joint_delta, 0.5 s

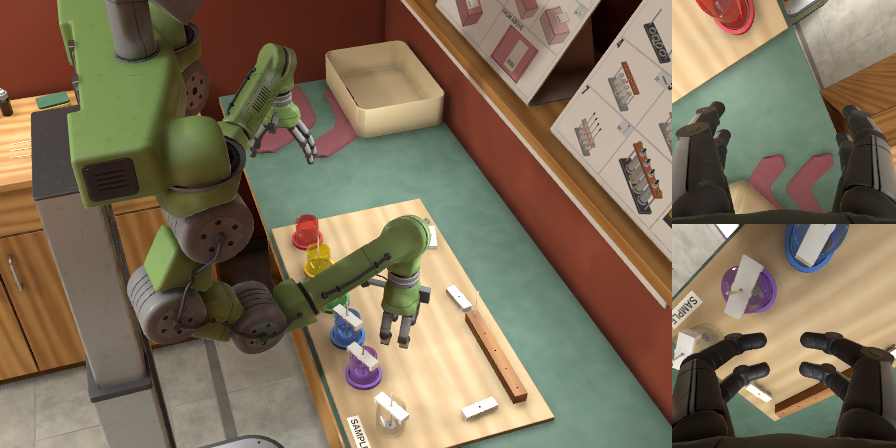R joints -10 -31 71 67 129 137 83, 428 -137 115, 0 1 -100, 57 82 0, 33, tips 19 -24 131, 18 24 130, -18 24 130, -18 -24 131. L joints 46 -25 78 59 122 145 46, 345 474 162, 0 0 -100, -87 50 0, 126, tips 18 74 147, 18 -74 146, -18 -74 147, -18 74 147. Torso joints 834. Base. Camera 13 -1109 1301, 21 73 -65, 96 -30 -2

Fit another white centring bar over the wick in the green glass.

R649660444338569391157499t500500500i500500500m500500500r500500500 L500499502500499501499500t500500500i500500500m500500500r500500500 B500500500
